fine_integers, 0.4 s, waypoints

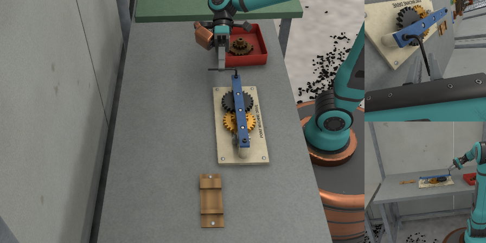R 507 160 115, -5 86 -50, 3 51 86, 16. Camera 469 1198 971, 11 -67 -73, -99 -13 -4
50687,15956,11489,75,-26747,-15316,1600

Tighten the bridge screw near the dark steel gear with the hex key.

50697,15923,11484,66,-26746,-15320,0
